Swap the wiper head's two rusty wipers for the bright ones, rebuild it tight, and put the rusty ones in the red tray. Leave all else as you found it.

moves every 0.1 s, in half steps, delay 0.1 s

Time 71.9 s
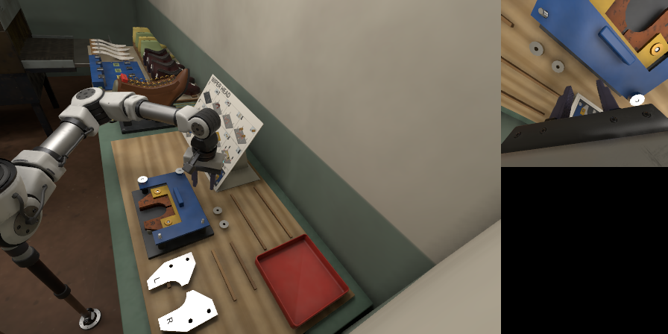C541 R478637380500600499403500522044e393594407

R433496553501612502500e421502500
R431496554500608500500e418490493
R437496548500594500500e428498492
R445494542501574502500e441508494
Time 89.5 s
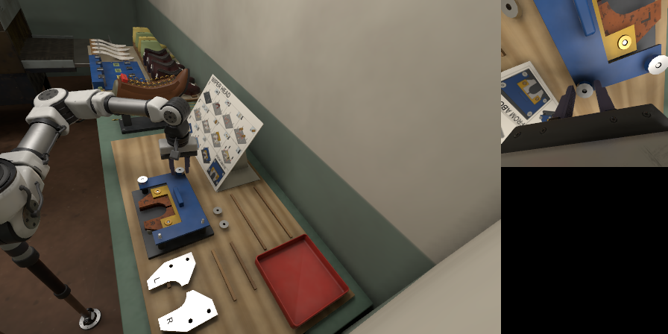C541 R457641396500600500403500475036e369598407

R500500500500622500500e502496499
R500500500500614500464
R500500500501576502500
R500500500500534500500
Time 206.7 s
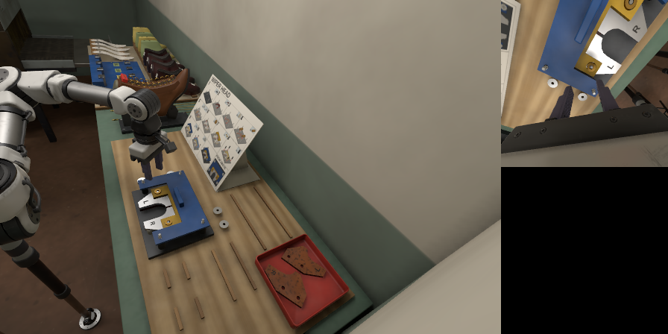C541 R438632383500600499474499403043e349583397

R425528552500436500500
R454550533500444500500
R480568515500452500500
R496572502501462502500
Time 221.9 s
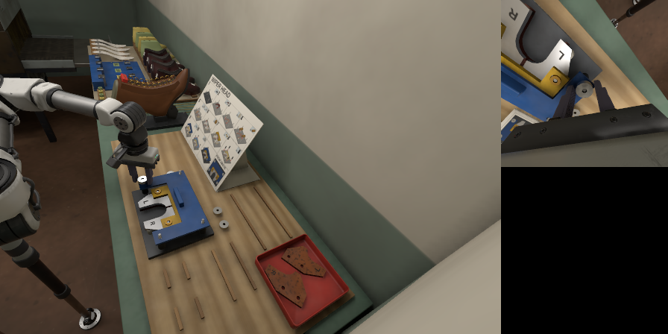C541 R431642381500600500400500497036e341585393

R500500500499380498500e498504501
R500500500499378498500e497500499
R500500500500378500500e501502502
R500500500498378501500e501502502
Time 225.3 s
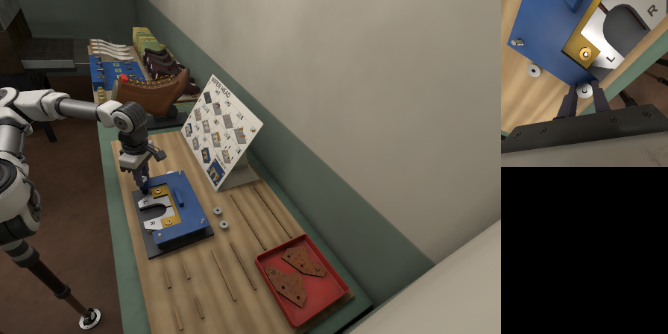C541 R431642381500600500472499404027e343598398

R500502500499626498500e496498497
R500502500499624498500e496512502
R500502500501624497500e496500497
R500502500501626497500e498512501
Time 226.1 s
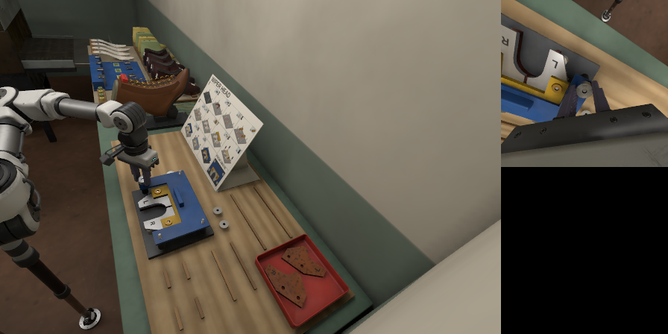C541 R431642381499600500411500546027e343598398

R503502501499618498510
R503502501499578498509
R502502499499526498500
R500500500499460498500
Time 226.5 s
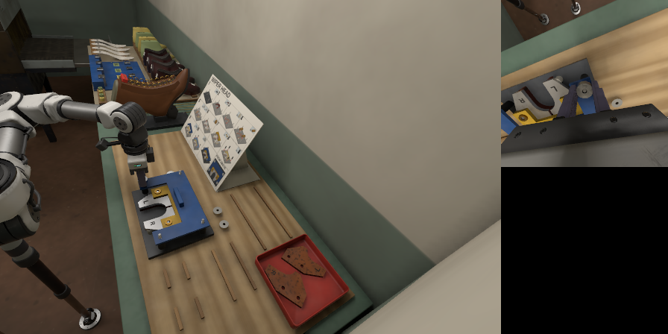C541 R431642381500600500467500594032e344602399

R500498500500410500500
R500500500500384500500e487448484
R500500500500380500500
R498500501500378500500e486442478
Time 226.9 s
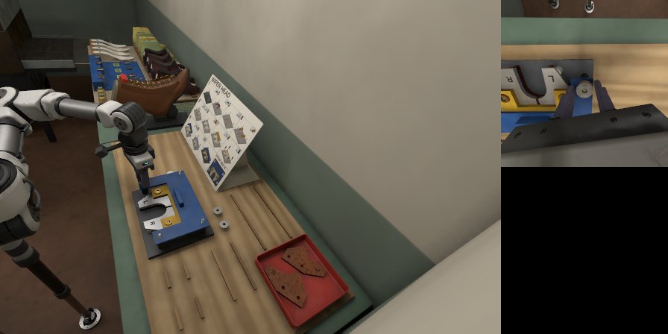C541 R431642381500600500426500568036e343596397

R500498500499378498500
R500500500499378498500
R500500500497380499500e497470486
R500500500498380501500e501482493
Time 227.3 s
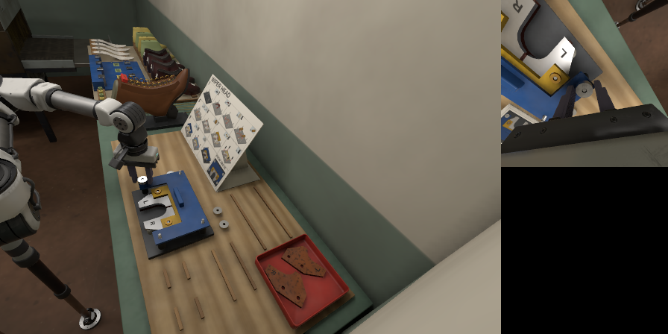C541 R431642381500600500401500488036e341585393

R500500500500378500500e500500500
R500500500500378500500e501504502
R500500500500378500500e500500500
R500500500500378500500e501494497
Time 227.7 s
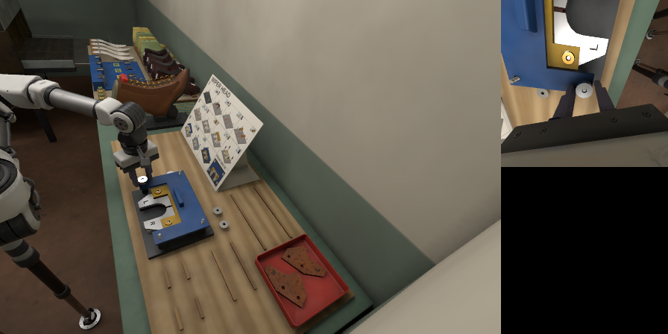C541 R431642381500600500444500417036e341583392

R500500500500378500500e498492496
R500500500500380500500e500500500
R500500500500380500500e499504503
R500500500500378500500e499506503
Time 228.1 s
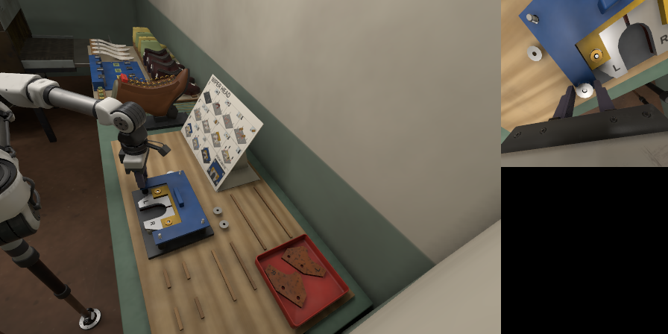C541 R431642381500600500525500403036e341582392

R500500500500378500500e499494498
R500500500500378500500e499496498
R500500500500378500500e499508503
R500500500500378500500e498504501
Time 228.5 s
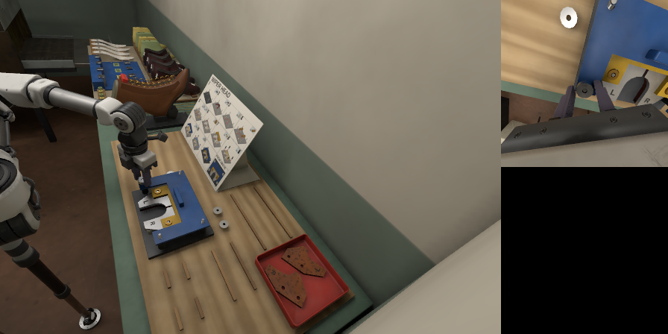C541 R431642381500600500590500456036e341582392

R500500500500386500464e497508504
R500500500500424500500
R502500499500466500500
R500500500
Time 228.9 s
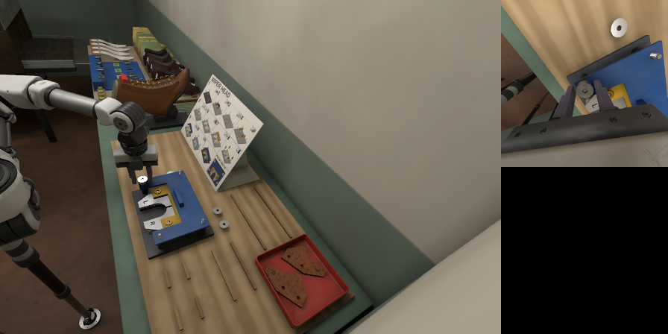C541 R431642381500600500596500528035e341584392

hold
hold
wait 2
R500500500500546500500
R500500500500592500500e502552521
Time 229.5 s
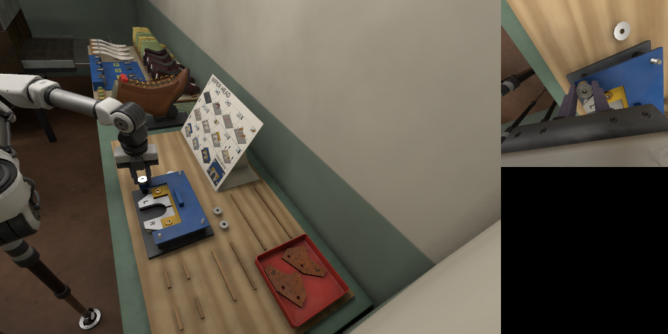C541 R431642381500600500595500531027e341583392

R500500500500616500500
R500500500500618500500
R500500500500618500500
R500500500500618500500
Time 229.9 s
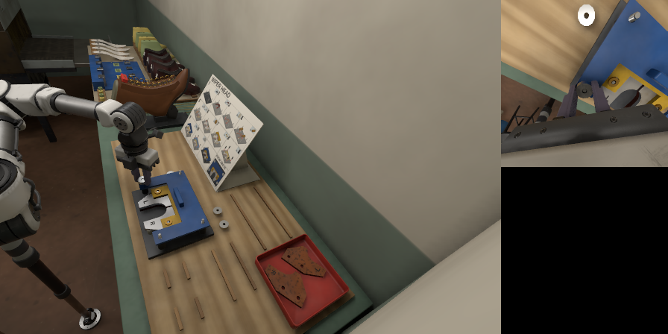C541 R431642381500600500592500461027e342593396

R500500500500618500500e504522507
R500500500500618500500e501506502
R500500500500618500500e496492497
R500500500500618500500e500500500
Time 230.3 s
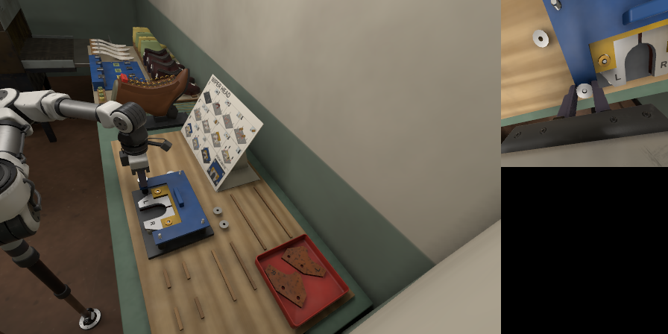C541 R431642381500600500533500406027e343599398

R500500500500618500500e497496499
R500500500500618500500e498502501
R500500500500618500500e495492498
R500500500500618500500
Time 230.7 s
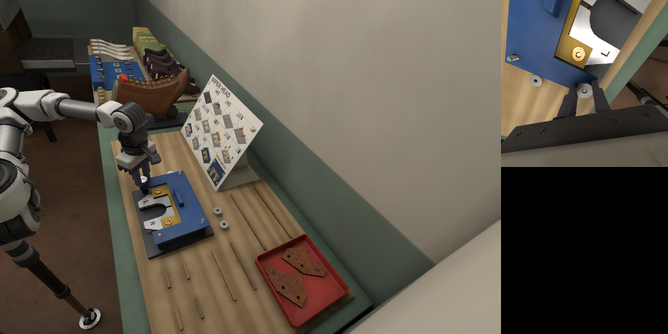C541 R431642381500600500453499412027e343598398

R500500500500618500500e498502501
R500500500499618498500e500506500
R500500500499618498500e495492496
R500500500499620498500e500506500
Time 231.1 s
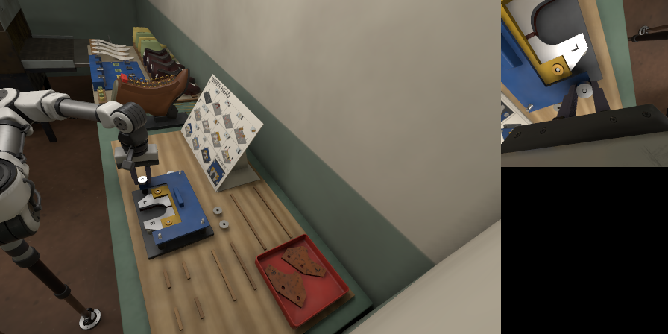C541 R431642381500600499403500475027e343599398

R500500500501618497500e495494496
R500500500501614497500e500508500
R500500500499596498500e500504500
R500500500499572498500e495492496
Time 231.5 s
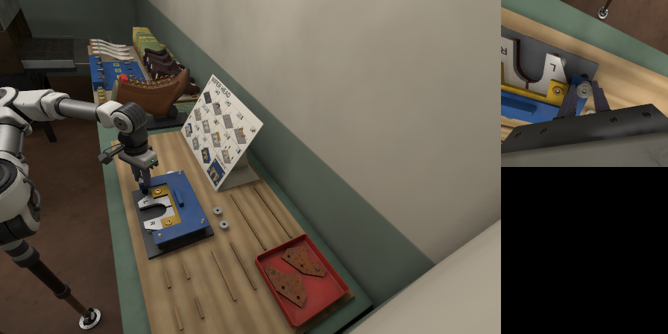C541 R431642381500600500411500546027e343598398

R500500500499540498500
hold
hold
hold
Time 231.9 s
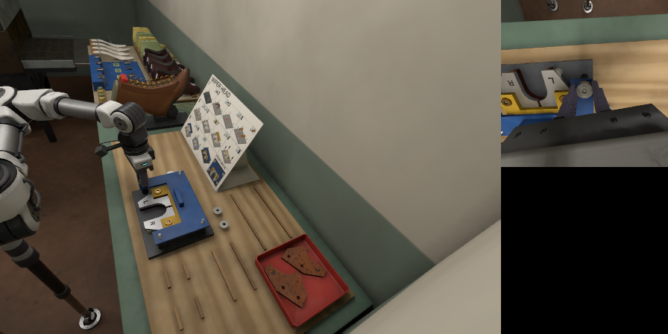C541 R431642381500600499438500578027e343597398

R500500500500502500514
hold
hold
hold
hold
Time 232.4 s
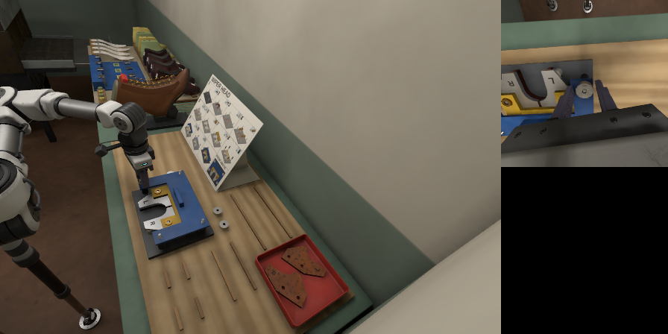C541 R431642381500600499438500579041e343597398

hold
R501488502500486500500
R502466504500464500500e497462490
R510452515500436500503e500442487
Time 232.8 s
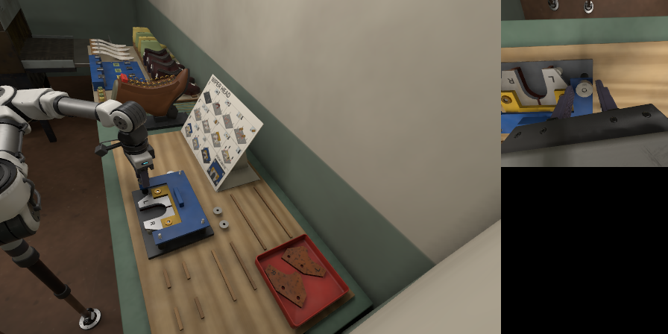C541 R431641381500600499436500577041e343597397

R520450535500414500500e511432486
R530460550500400500500e520434487
R535476559500394500500e527442491
R537490559500390500500e533478508
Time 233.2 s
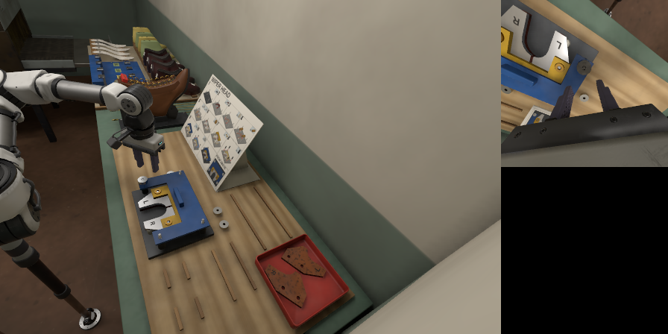C541 R435631389500600500403500523044e345584395

R537498559500390500500e534492514
R536512558500392500500e532514522
R532528553502392499500e531508516
R526548543500392500500e524516517
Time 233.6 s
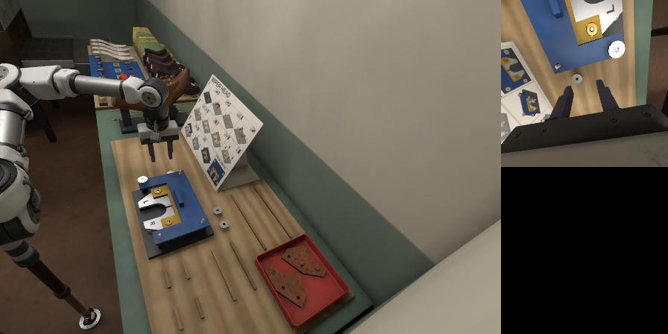C541 R443632401500600499414500448044e352581397

R517564529500392500500e514524515
R510572515500400500500e507528514
R503570505502416499500
R502550499502442499500
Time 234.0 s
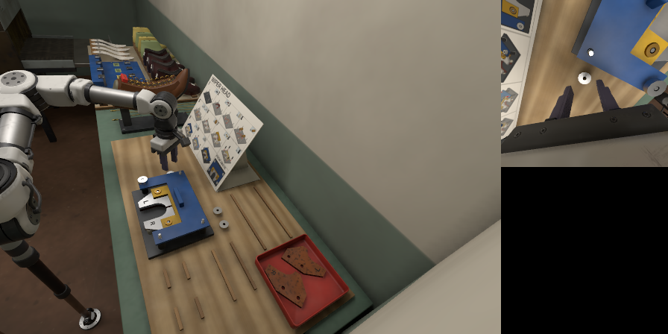C541 R446645406500600499471499404044e356585400

R500524500502470499500
R500506500
R500500500500500500500
hold
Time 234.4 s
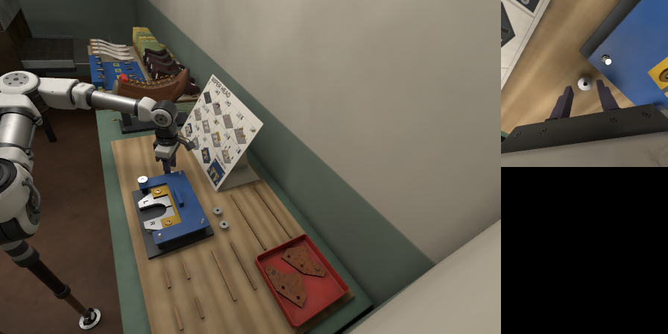C541 R446650406500600500490500400044e356586401

R500496500
R499488498
R498496496
R498520496498500501500
R499538498
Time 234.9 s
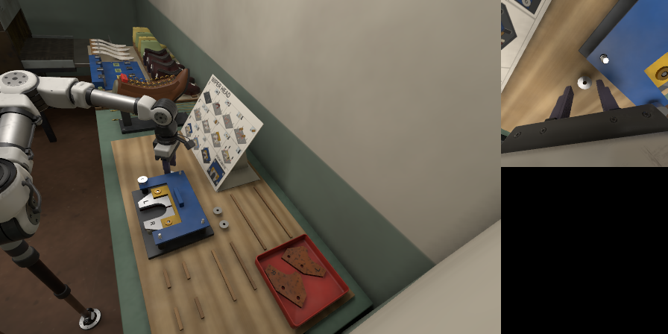C541 R446649406500600500489500401044e356586400

R500540500
R502528499
hold
R500502500
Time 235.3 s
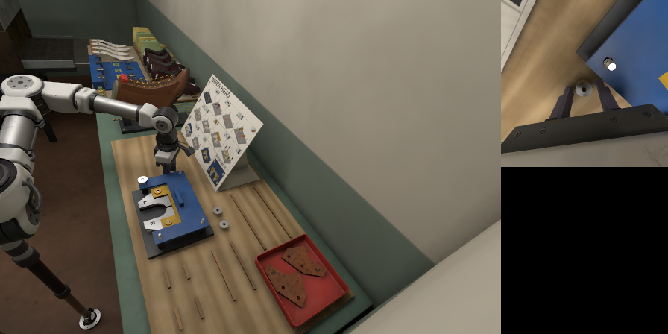C541 R446656406500600499490499401044e356589402

hold
R498500501500500500460
R500500500500500500460
R500500500500500500460
hold
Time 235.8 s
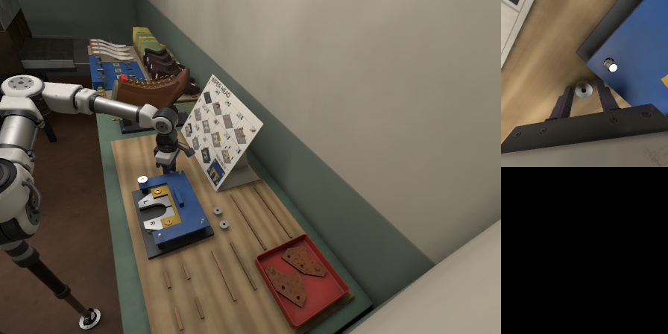C541 R446656406500600499490499401044e356589402

R500500500500500500462
hold
hold
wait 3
R500478500500462500500
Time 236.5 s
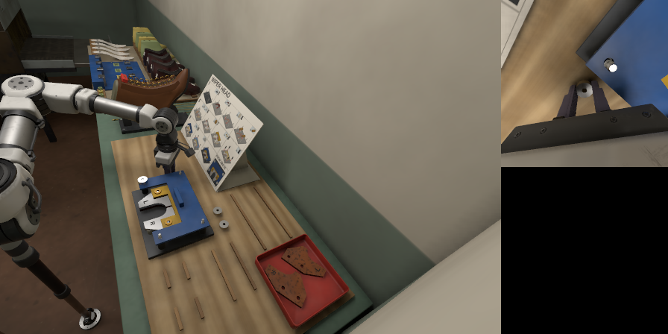C541 R446656406500600499490499401027e356589402

R501458502502424499500
R503448501502400499500e500474491
R502450499500394500500e500490496
R504454495498390501500e503502501
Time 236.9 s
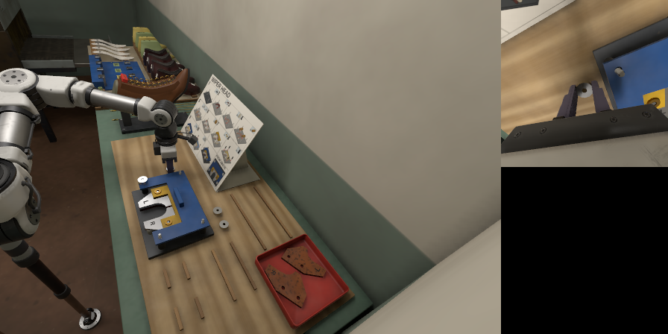C541 R446648405501600500541499409027e356584400

R506456495501388502500e506490499
R509460491501388502500e510492502
R512462489500390500500e515496503
R519468484500390500500e518494504
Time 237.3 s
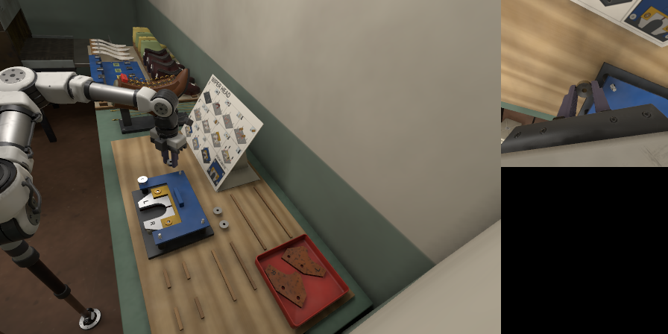C541 R447640404500600500590500455027e357583400

R525474478500388500500e525494505
R530482471500388500500e530490505
R534492469500390500500e533496508
R532506470500398500500e531500509
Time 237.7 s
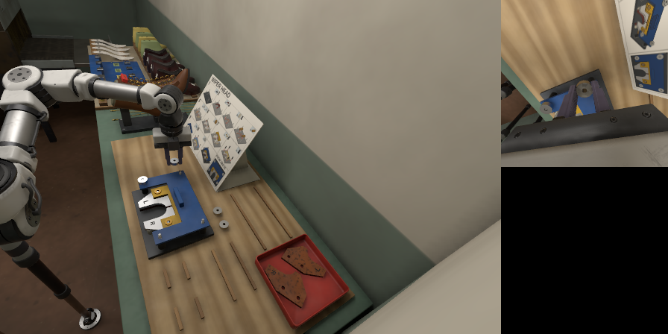C541 R453635399500600500591500541027e361582401

R526516476500410500500e525496505
R515514486500444500500
hold
R501500497499496498500
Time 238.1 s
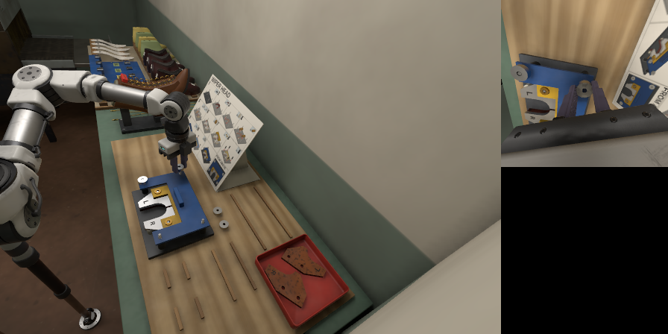C541 R457637395500600500560500580027e367581402

R500500500
hold
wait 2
R500502500
R501504502501500502500
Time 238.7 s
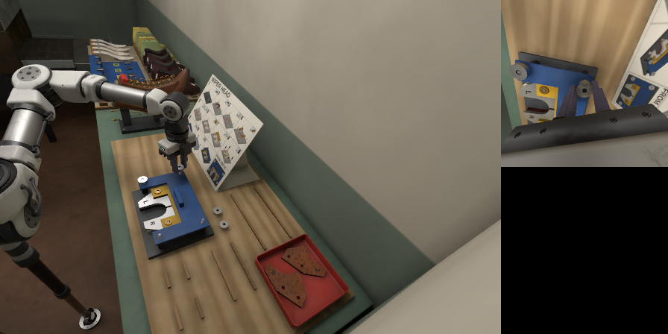C541 R457637395500600500559500581027e367581402

R501506502
R501508502
R498510501
R498510501
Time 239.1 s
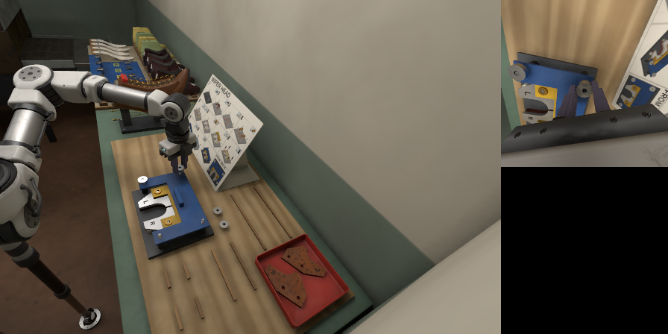C541 R457638395500600500559500581027e367581402

R500508500
R500508500
R500508500
R500510500
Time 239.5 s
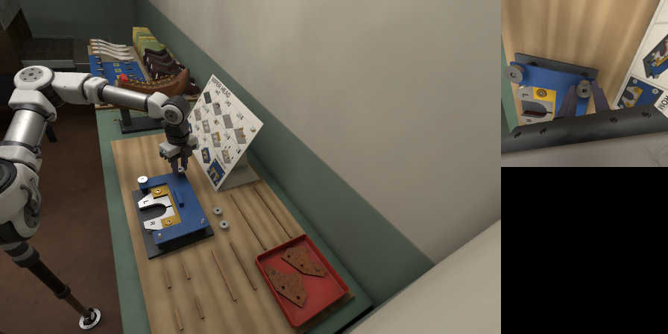C541 R457640396500600500559500581027e367582402

R500508500
R500500500
hold
hold
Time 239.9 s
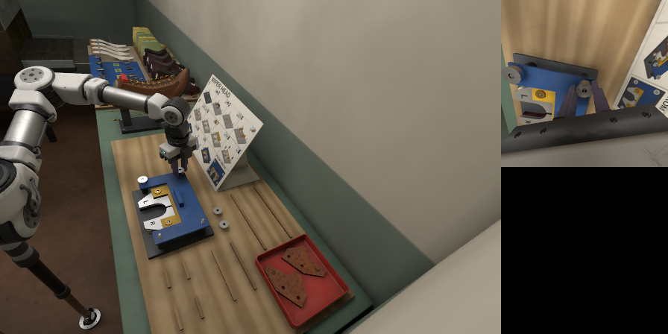C541 R457641396500600500559500581027e367582402

hold
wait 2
R500500500500550500500
R500500500500600500500
R500500500498624501500
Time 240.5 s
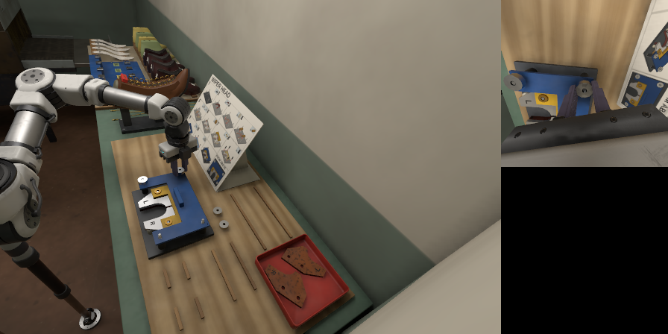C541 R457641396500600500575500566027e367583403

R500500500498626501500e506546515
R500500500500628500500
R502500499498628501500
R502500499498628501500
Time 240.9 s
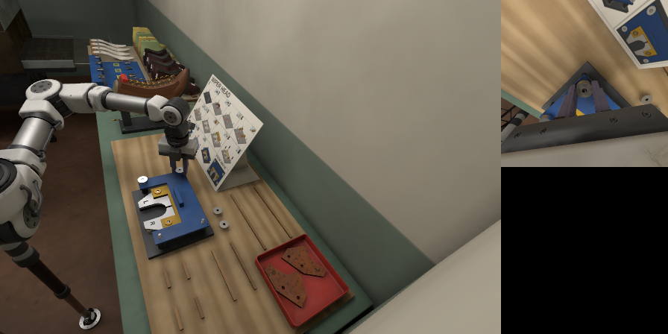C541 R457641396500600500600500494027e367592405

R502500499500628500500
R502500499500628500500e505508502
R502500499500626500500
R502500499500626500500e505508502
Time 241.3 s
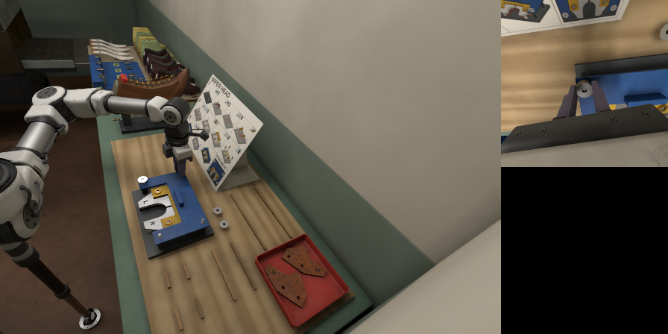C541 R457641396500600500548500412027e368597407

R502500499500628500500e502494499
R504500498500628500500
R504500498500628500500e503502501
R504500498500628500500e502494499
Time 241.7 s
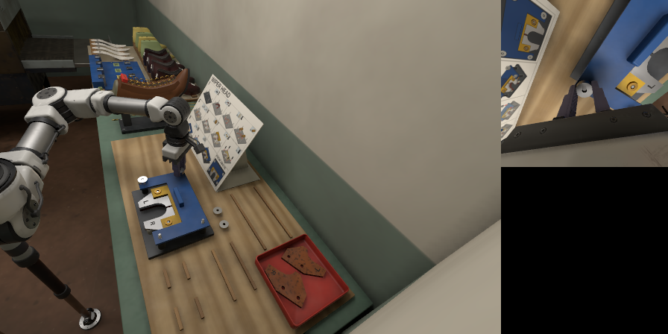C541 R457641396500600500462500407027e368597407

R504500498500628500500
R503500496500628500500e503502501
R503500496498628501500e502492499
R503500496498628501500
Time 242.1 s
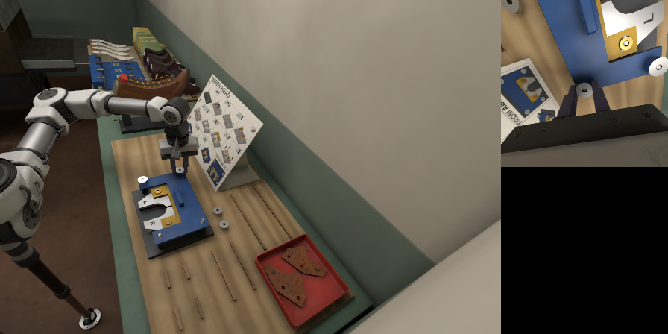C541 R457641396500600500408500461027e369598407

R501500497500628500500e502498499
R501500497500628500500e502496499
R501500497500620500510
R501500497500580500509
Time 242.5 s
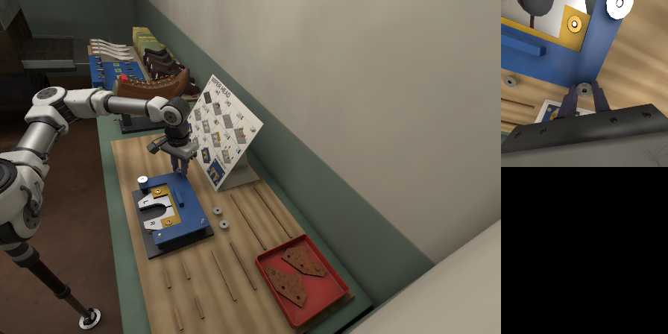C541 R457641396500600500418500557027e368597407

R501500497500528500500
R501500497500462500500
R501500497500410500500
R500500500500382500500e495462491
